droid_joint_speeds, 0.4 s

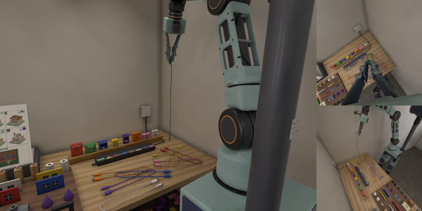R joints 25 14 9 61 -4 85 7, 547 -178 558, 32 -13 -94, -40 -92 -1, 10. Torso joints 434. Camera -192 448 518, 78 -58 -22, -59 -80 0

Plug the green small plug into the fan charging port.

[-0.02, 0.00, 0.00, 0.00, -0.01, 0.00, 0.02, 1.00, 0.000]
